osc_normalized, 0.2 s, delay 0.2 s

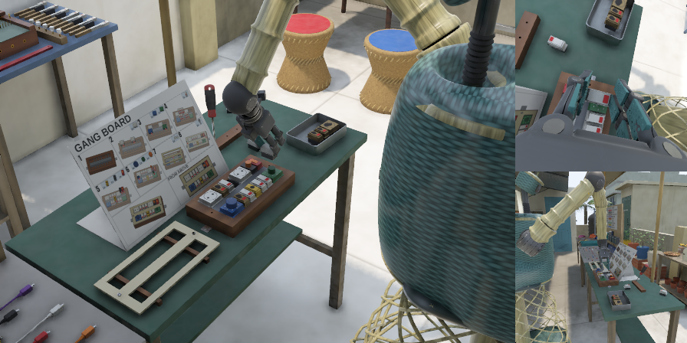R 569 -157 944, -8 -53 -85, -99 14 1, 41. Base. Camera -111 1146 1905, 39 -71 -59, -88 -47 -2

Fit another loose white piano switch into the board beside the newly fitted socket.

[0.126, 0.176, -0.026, 0.000, 0.000, 0.000, 0.98, 0.000, 0.000, 0.000]
